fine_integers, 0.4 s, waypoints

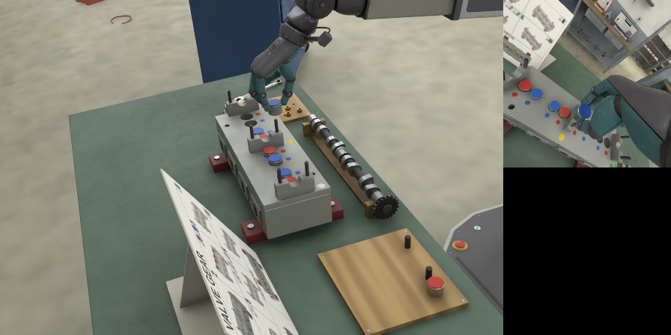R 817 19 211, 0 0 -100, 100 -1 0, 24, tips 15 28 122, 24 68 123, 6 66 123, -8 28 64, -17 31 56. Base. Camera 1156 1193 850, -19 -82 -55, -95 29 -12
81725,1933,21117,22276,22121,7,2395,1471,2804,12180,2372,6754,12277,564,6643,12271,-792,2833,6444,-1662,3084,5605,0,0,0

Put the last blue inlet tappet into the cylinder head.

83319,-7140,18032,22277,22068,-29,899,1471,4104,11780,2337,6177,12169,553,6028,12075,-816,2851,6333,-1616,3081,5693,0,0,0
